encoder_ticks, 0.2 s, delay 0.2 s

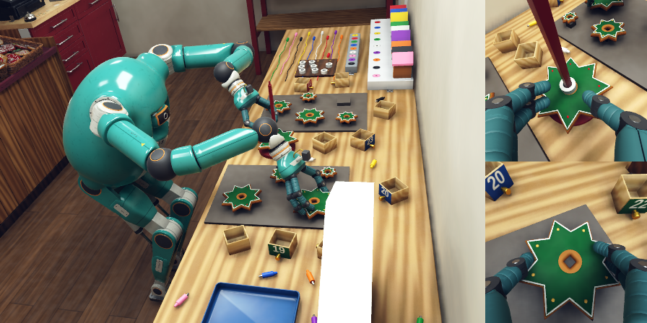R joints 95 62 -45 69 -135 76 -43, 766 -399 37, 58 -30 -76, -39 -92 7, 83, tips 0 -50 146, 12 42 147, -12 58 147. L joints 109 42 -62 112 -134 76 -43, 574 -79 85, 65 -40 -64, -66 -72 -22, 40, tips 0 30 146, 12 -27 146, -12 -28 146. Torso joints 349. Base. Camera 920 -1399 866, -27 79 -56, 96 23 -14
3123,2751,1534,2829,516,2918,1558,83,0,-50,146,12,42,147,-12,58,147,3293,2531,1341,3327,525,2912,1558,40,0,30,146,12,-27,146,-12,-28,146,349,0,0,2048

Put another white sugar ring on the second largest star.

3133,2753,1535,2826,521,2927,1552,73,0,-48,146,12,52,147,-12,49,147,3271,2665,1382,3461,583,2919,1563,41,0,30,146,12,-27,146,-12,-29,147,350,0,0,2048
